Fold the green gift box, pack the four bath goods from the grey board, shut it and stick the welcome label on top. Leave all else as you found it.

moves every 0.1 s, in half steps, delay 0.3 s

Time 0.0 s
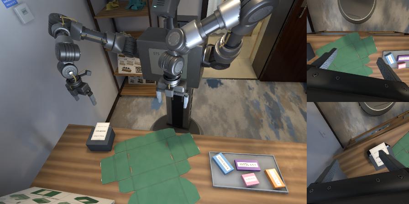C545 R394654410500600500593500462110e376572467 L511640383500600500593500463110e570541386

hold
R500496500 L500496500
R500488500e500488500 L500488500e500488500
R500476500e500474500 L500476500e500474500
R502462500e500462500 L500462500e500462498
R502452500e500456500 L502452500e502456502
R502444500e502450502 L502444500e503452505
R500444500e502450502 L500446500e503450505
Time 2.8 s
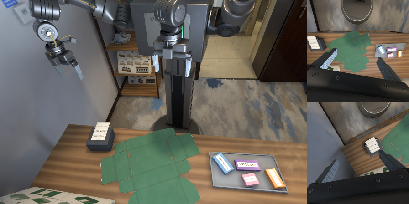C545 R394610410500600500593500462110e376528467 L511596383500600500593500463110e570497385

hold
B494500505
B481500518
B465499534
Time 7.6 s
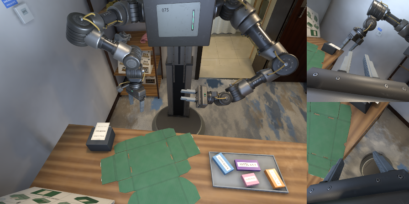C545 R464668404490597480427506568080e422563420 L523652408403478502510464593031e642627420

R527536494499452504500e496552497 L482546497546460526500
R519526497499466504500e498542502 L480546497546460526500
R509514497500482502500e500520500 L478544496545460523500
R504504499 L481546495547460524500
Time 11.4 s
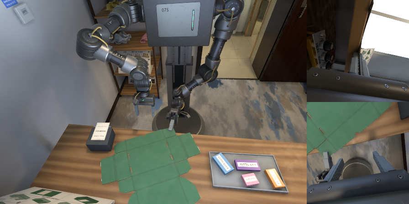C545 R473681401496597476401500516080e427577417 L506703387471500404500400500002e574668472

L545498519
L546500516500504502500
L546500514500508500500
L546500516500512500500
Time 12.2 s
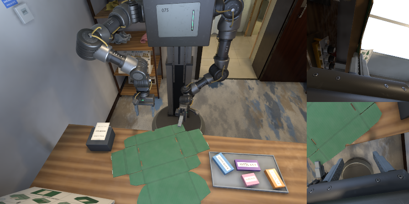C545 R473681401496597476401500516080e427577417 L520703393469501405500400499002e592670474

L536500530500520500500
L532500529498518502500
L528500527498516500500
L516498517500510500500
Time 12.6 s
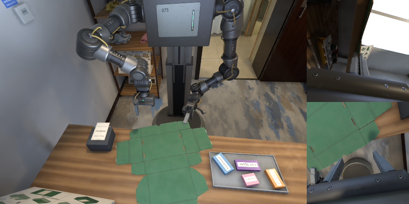C545 R473681401496597476401500516080e427577417 L529703399456501410500400499002e608669474

hold
hold
L500500500
hold
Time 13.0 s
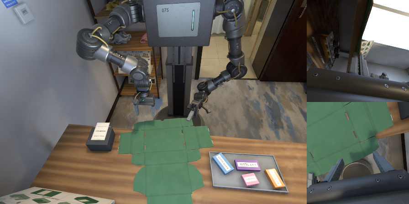C545 R474681401496597476401500516080e427577417 L534703403448500414500400500002e619667473

L500500500500500500522
L500500500
hold
hold
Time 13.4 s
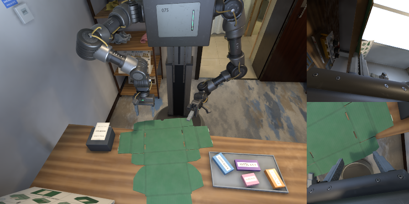C545 R473681401496597476401500516080e427577417 L534703403448501414500400500002e620667473

hold
hold
L486500502
L463502502500502500500
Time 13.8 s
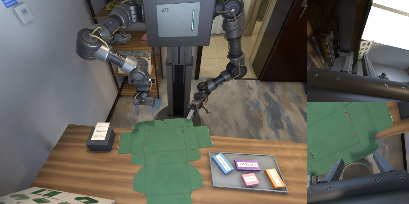C545 R473681401496597476401500516080e427577417 L534703403448501414500400500024e619667473

L435502502500506500500
L415502496500514500500
L406500493500518500500e449504461
L407500489500520500500
L415500488500518500500
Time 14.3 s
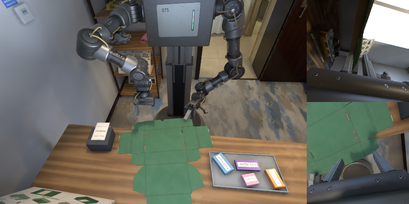C545 R474681401496597476401500516080e427577417 L528703403447500415500400500024e615668473

L435500488
L457500491500506500500
L480500497
hold
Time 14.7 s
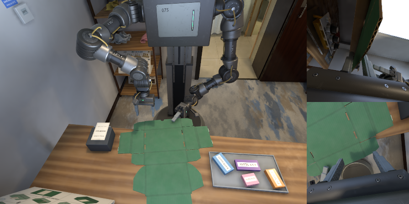C545 R473681401496597476401500516080e427577417 L510703402437500422500400500024e604669466

hold
L502500500500500500476
L500500500
hold
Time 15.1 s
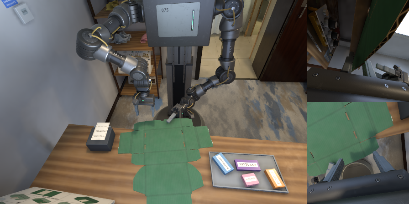C545 R473681401496597476401500516080e427577417 L504703401435500424500400500024e600669465

hold
hold
hold
hold
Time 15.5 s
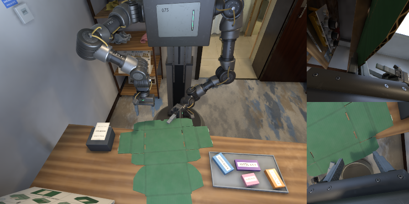C545 R473681401496597476401500516080e427577417 L504703401435500424500400500003e600669465

hold
R516510511 L511500522500502500500
R535522520 L523500544500506500500
R556532531 L536500567500508500500
R564534533 L543500574500510500500
R567538537 L544500580500510500500
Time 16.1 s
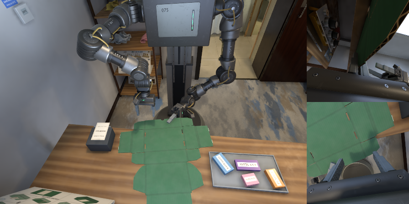C545 R475682402496597476401500516080e427577417 L505703403434500425500400500003e601669465

R565540537500498500500 L540500579500510500500
R565540537 L540500581500510500500
R563540536 L540500579500512500500e553488521
R560534532 L541498575500512500500e550486518
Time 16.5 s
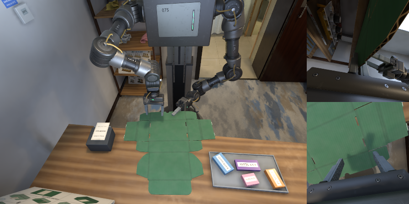C545 R488689409496597476401500516080e440585413 L513703417430500429500400500003e612668471

R550532528 L539498573500510500500e545486519
R532532517 L531500562500508500500
R515532508 L521500544500506500500
R504528501e508516503 L509494522509504497500
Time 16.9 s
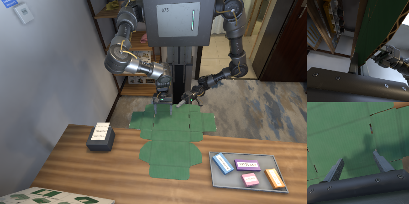C545 R498696415496597476401500516080e454594412 L520703431425500434500400500003e623666476

R500522498 L503490505519502497500
R499516494 L499488492525500496500
R498514488 L496484485527500496500
R495516481 L494478475531500497500
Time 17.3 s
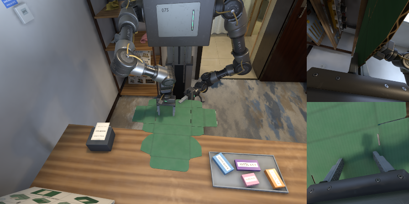C545 R503703417496597476401500515080e459600412 L525703441422504437499400496003e629664479

R494516475 L493472466533500497500
R493516468 L491466458531500499500
R494514465 L490464452531498499500
R492510460 L489462445531498497500
